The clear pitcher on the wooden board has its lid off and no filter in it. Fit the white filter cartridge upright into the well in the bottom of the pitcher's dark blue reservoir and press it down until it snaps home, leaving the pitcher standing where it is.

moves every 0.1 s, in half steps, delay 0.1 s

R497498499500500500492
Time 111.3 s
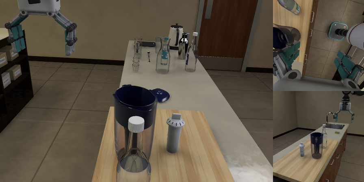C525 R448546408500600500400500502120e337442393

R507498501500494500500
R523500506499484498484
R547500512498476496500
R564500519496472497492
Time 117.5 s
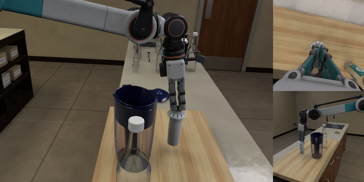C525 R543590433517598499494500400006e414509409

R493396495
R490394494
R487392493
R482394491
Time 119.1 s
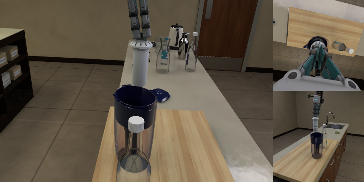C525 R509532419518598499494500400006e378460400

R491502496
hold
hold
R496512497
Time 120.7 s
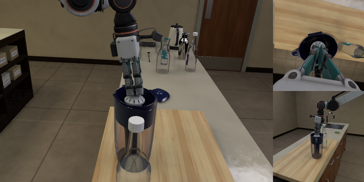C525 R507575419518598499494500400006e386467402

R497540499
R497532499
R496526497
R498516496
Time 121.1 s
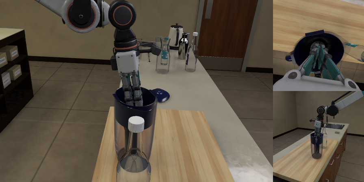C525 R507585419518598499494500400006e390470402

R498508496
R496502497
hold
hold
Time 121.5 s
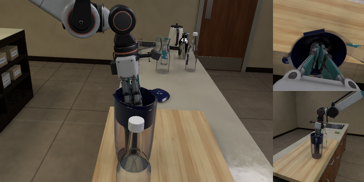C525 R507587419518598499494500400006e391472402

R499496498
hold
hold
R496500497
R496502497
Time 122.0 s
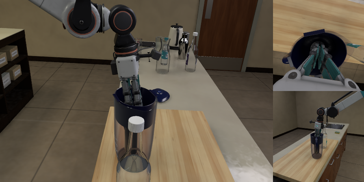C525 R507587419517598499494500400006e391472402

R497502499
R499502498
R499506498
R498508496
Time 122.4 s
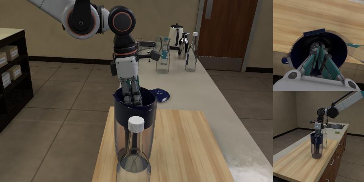C525 R507588419518598499494500400006e392472402

R499510498
R499512498
hold
hold
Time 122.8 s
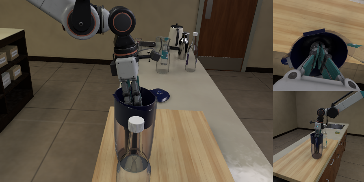C525 R507588419518598499494500400006e392472403

R497504499
R496498497500500500521
hold
R496496497
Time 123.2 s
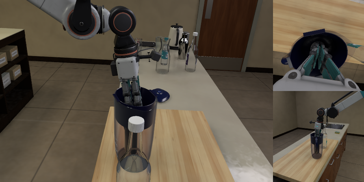C525 R507588419518598499494500400007e392472402

hold
hold
hold
hold
R499482498
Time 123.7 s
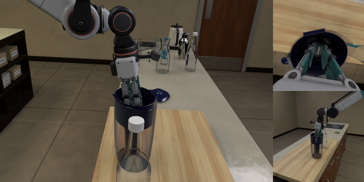C525 R507588419518598499494500400027e391472402

R499464498
R496442497
R496422497
R496406497
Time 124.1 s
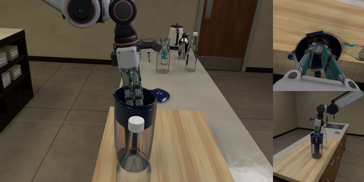C525 R507579419517598499494500400027e389469402

R496398497
R498404496
R498420496
R498444496
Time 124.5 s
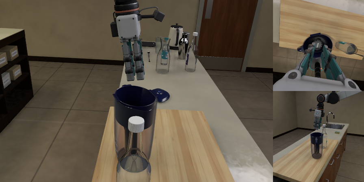C525 R507558419517598499494500400027e382463401

R499462498
R497480499
R496492497
hold
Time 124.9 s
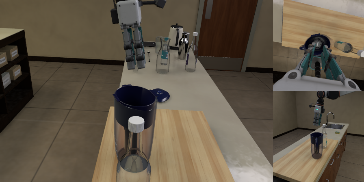C525 R507552419517598499494500400027e380461401

hold
hold
hold
hold
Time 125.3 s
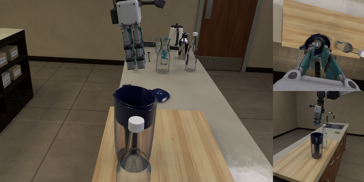C525 R507552419518598499494500400027e380461400

hold
hold
hold
hold
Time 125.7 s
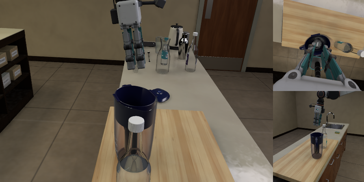C525 R507552419518598499494500400027e380461400

done
